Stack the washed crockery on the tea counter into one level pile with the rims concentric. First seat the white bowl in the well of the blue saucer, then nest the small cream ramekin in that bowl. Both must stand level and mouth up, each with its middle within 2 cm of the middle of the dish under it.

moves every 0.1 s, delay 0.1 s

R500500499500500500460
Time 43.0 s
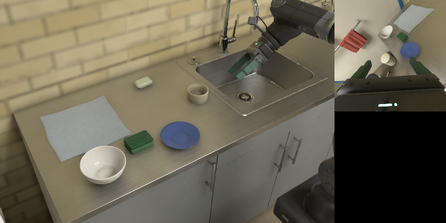C540 R552656484428562468497543590110e627587420

R496501496501500500460
R491504493503499499460
R481509486506497498500
R470514480509496498500
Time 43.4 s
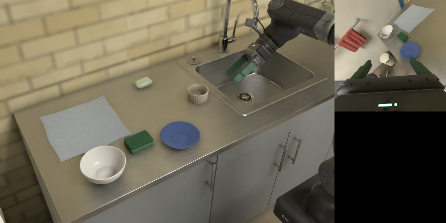C540 R549658482429564469497540592107e627587420

R463517476511495498460
R461518475512494497470
R461519474512494497500
R460519474512494497500
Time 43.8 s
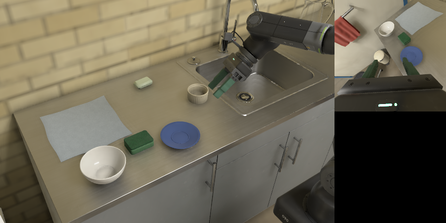C540 R533666472434571475490525596067e626587419

R460519474512493496500
R460519474512493496500
R460519474511493497500
R461519475511493497500
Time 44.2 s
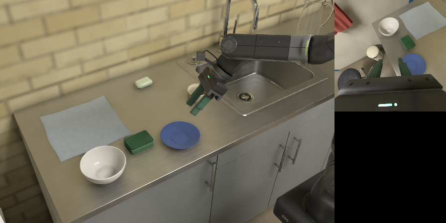C540 R516674461441579481480508598045e620587421

R461519475511493496500
R460518474511493496500
R460518474511492496500
R461518475510492496500
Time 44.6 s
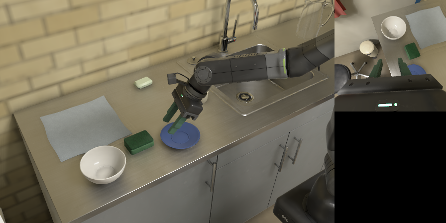C540 R498683449448585489470494595045e606589422

R462519475510492495500
R462519475510492495500
R462521476509492495500
R462523477509492495500
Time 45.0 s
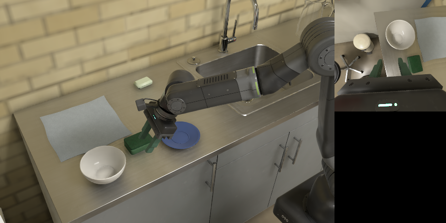C540 R481691439456590496457483589045e588595419

R464525480509492495500
R468527483509492495500
R476525489507494496500
R486519495504496498500
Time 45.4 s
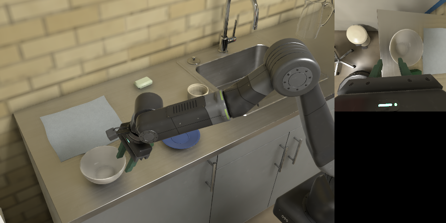C540 R465703430464593504445475580045e569605415

R495511498502497499500
hold
hold
hold
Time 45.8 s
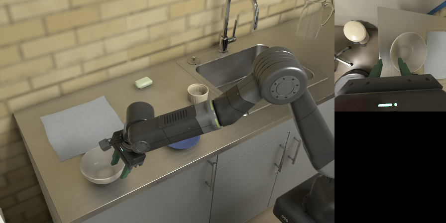C540 R462708430466594505442474577045e563609413

hold
hold
R503498500
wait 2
R501499500
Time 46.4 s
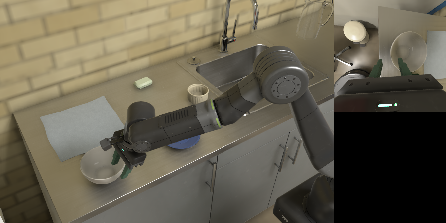C540 R463707430466594505442474577045e564609413

hold
R501501500
R498507500
R494514501
R491522502500500501500
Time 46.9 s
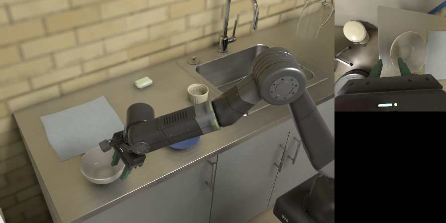C540 R462710430466594505442474577045e562610413

R490526502500500501482
R493521501
R496513500
R499505500
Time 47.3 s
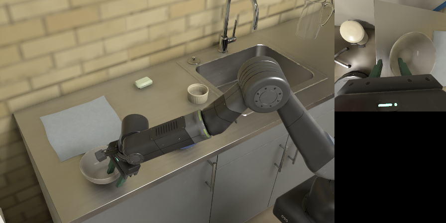C540 R457720431465594505442474577045e556615414

hold
hold
R502499500500500500474
hold
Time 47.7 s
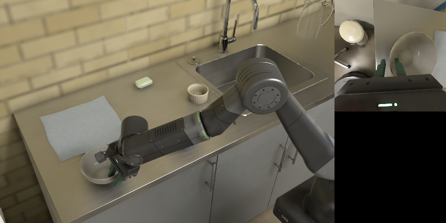C540 R457721431465594505442474577017e555616414

hold
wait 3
R501490499
R502480500500501500500
R506465504501503501500
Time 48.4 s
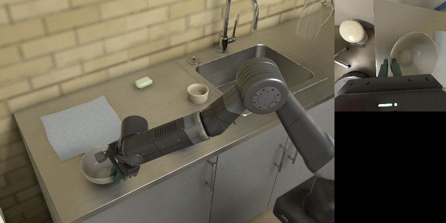C540 R457720431466594505442475577012e555616414

R513458509501505501500
R525463517501507501500
R537477525501507501500
R542488529501507501500
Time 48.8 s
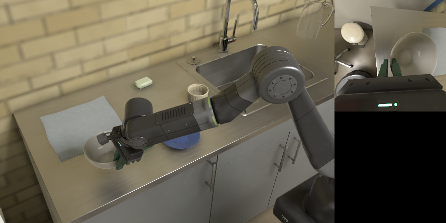C540 R463705435466594508448474581012e564608415

R544494530501507500500
R544498531501507500500
R544498531501507500500
R544498530501508500500
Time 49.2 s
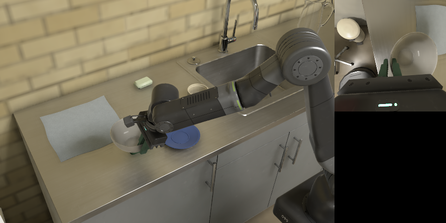C540 R481703448467594512457474586012e577600420

R544498530501508500500
R544500530501507500500
R544503530501507500500
R541511528501507500500
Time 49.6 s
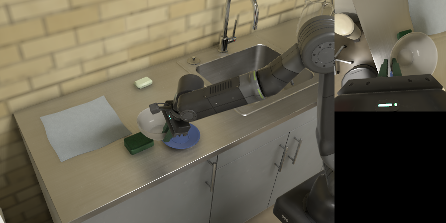C540 R500703462468594515467474591012e589595423

R536517524501507500500
R523519515501505500500
R510516506501503500500
R503509501
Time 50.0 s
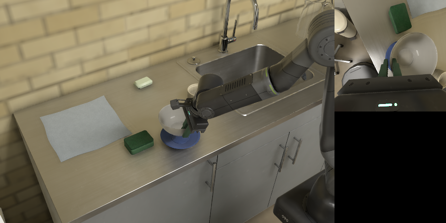C540 R515710472470594518476474594012e592594427

R502502500501501500500
hold
hold
hold
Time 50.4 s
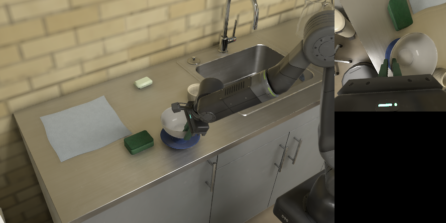C540 R515712473471594519478474594012e591594427

hold
R500498499
hold
R500498500
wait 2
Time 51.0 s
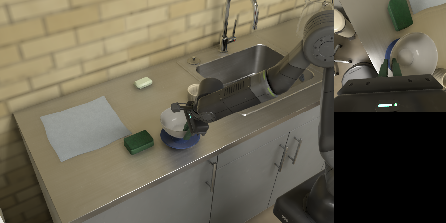C540 R515712473471594519478474594012e591594427

hold
R501503499502500501500
R501508499
R501512500501499501500
R500513500
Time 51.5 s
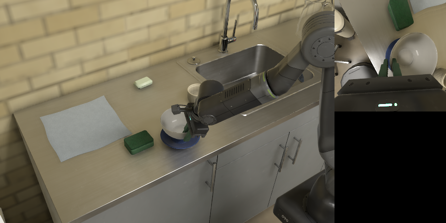C540 R515715473470593520478473594012e589595428

R501510500
R501505500
hold
hold
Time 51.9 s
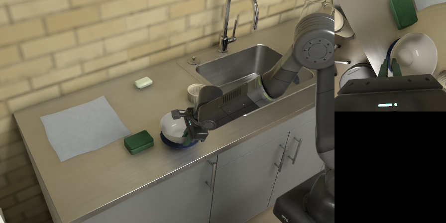C540 R515719473470593519477473594012e586596429

R501500499500500500521
hold
hold
hold
hold
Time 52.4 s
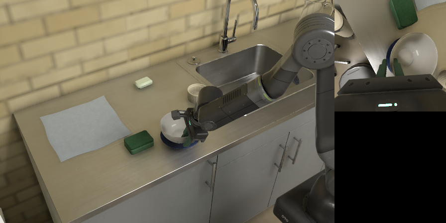C540 R515720473470593520477473593030e586597429

hold
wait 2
R503491498
R507482497
R512471500499504501500
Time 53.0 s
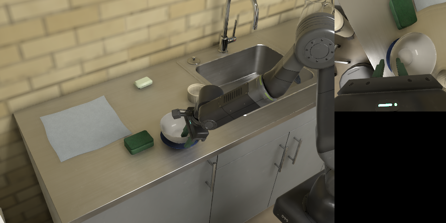C540 R516717473470593520477473593033e587596428

R516464507498507502540
R516471524497510502540
R515485540496512502540
R512495548495512502540
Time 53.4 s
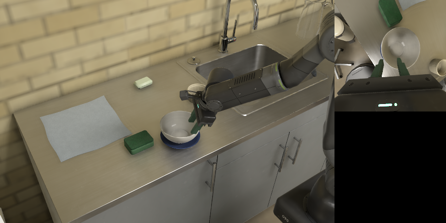C540 R522705480469593520489476596049e598592427

R512498549495512502540
R512499550496512502537
R512499550497512502500
R511499549496513502500
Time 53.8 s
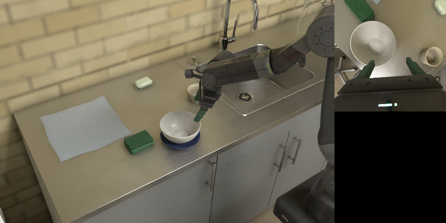C540 R527704502470594518508483598102e597594436

R511499549496513502500
R511500549497512502500
R511500549497512503500
R511501549496513503500
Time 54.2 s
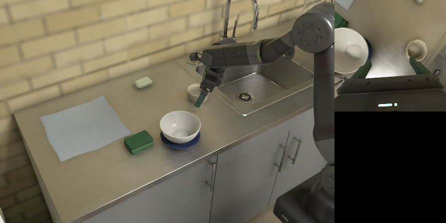C540 R531704524470594518527490596110e594598448

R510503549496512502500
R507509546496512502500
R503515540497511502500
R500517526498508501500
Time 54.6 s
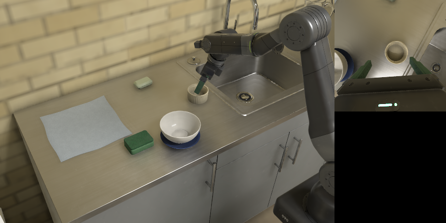C540 R535707545470594517544498590110e591605462

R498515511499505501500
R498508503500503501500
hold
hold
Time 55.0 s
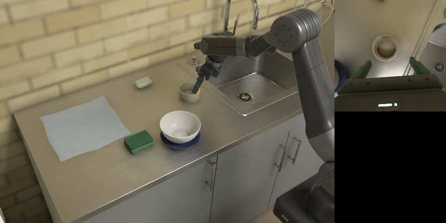C540 R534713551470594517551500586110e588610469

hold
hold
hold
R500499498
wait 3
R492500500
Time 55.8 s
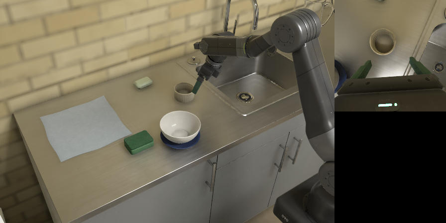C540 R534713551470594518550500586110e587610469

R483502502
R472504504
R466507505
R470514506
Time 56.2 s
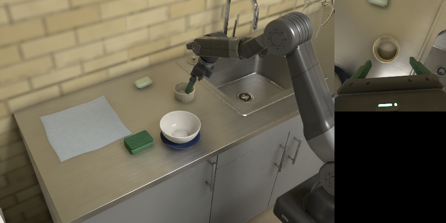C540 R525714552470594517550500586110e583613470

R479521505500500500484
R488519504
R494513502
R498506500
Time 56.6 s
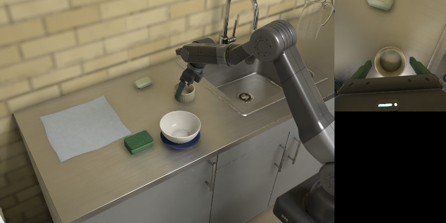C540 R516722555471594517551500586105e576621474

hold
hold
R500499499500500500460
R500500499500500500460
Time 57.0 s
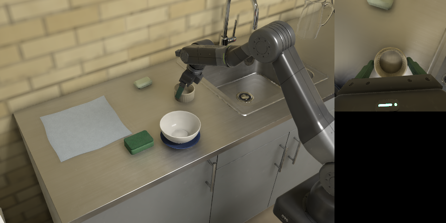C540 R516723555470594517550500586088e575622475

R500500499500500500490
R501500499500500500490
R501500499500500500490
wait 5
R500492499
R500482499
R500466498500497500500
R500455494500495500500
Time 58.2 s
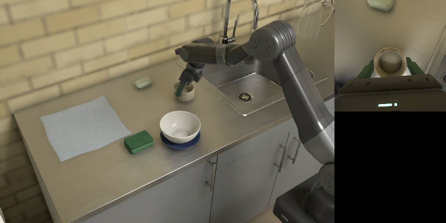C540 R516720555471594517550500586088e576621474

R499453484501494500500
R498459473501493500500
R496471461500492500500
R495482454499493500500
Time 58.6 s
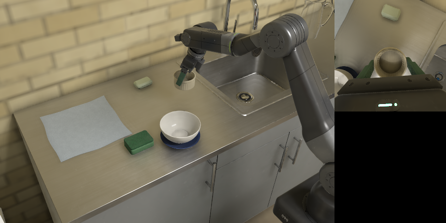C540 R515702548469594515542499591088e581612466

R495491450500493500500
R496496449500493500500
R496499448500493500500
R496499448500493500500
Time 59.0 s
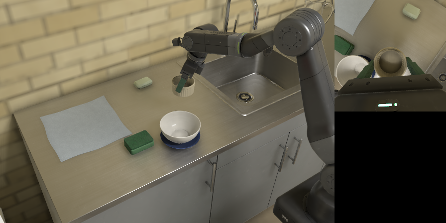C540 R513697527468594512532499595088e585603454

R496499448499493500500
R496500449499493500500
R496504451500493500500
R496507454500493500500
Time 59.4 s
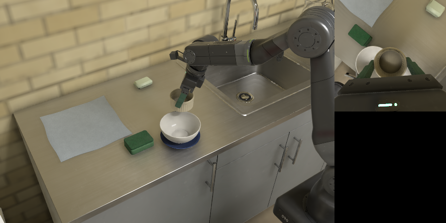C540 R511697505467594508522500598088e589598442

R497509468500495500500
R499510483499497500500
R501506493499498500500
hold
